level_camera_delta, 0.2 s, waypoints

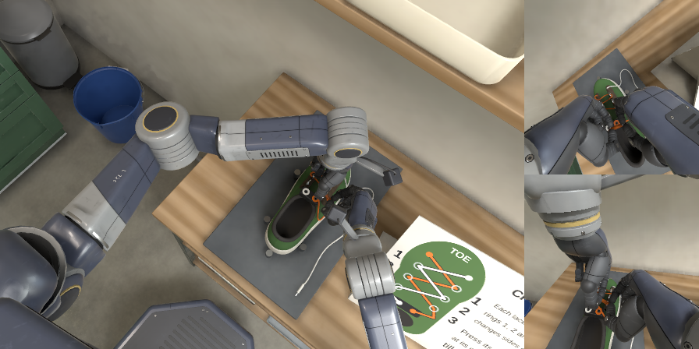R 194 829 274, -44 80 42, 70 1 71, 0, tips 18 37 107, 19 52 108, 7 45 62, -11 43 56, -22 42 51. L 174 822 286, -31 85 -43, -48 -53 -70, 0, tips 18 -36 107, 19 -56 108, 6 -43 74, -10 -40 66, -22 -39 59. Base. Camera 1011, 6 93 37, 100 -6 0

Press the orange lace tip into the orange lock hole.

R500500500500500500501t500505497i501494496m500500500r501499500l501500500 L500500500500500500500t500499500i500504500m500500500r500500500l501500499 B500500500
